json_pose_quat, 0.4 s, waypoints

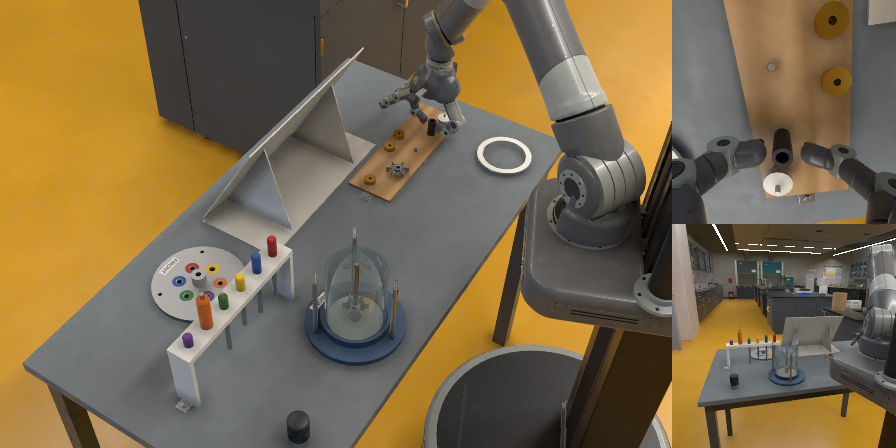R 385 -462 33, 2 -1 -100, 85 -53 2, 31, tips 0 -28 158, 30 124 157, 0 26 160, -30 125 157. Base. Camera 291 1197 1431, 13 -67 -73, -98 -19 0
{"arm": {"position": [0.385, -0.462, 0.033], "rotation": [0.009, 0.873, 0.487, 0.007], "gripper": 0.031, "thumb": [0.000, -0.028, 0.158], "index": [0.030, 0.124, 0.157], "middle": [0.000, 0.026, 0.160], "ring": [-0.030, 0.125, 0.157]}, "base": [0.000, 0.000, 0.000]}

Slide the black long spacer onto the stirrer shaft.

{"arm": {"rotation": [0.011, 0.873, 0.487, 0.007], "gripper": 0.017, "thumb": [0.000, -0.023, 0.158], "index": [0.030, 0.125, 0.157], "middle": [0.000, 0.017, 0.160], "ring": [-0.030, 0.125, 0.156]}, "base": [0.000, 0.000, -0.001]}
